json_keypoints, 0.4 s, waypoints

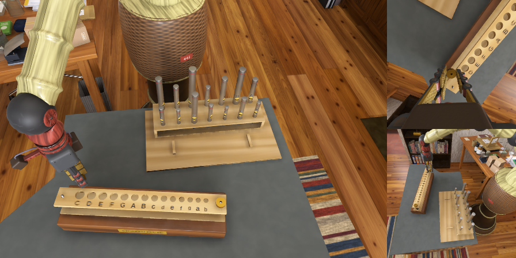R 573 -558 168, 0 1 -100, 100 8 0, 25. Camera 1012 -478 860, -49 32 -81, 52 85 2
{"arm": {"points": [573.4, -559.4, 287.6, 550.7, -560.0, 167.6, 595.5, -556.4, 167.5]}}

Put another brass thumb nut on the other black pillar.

{"arm": {"points": [581.2, -620.8, 290.3, 572.0, -624.7, 170.3, 590.0, -616.0, 170.3]}}
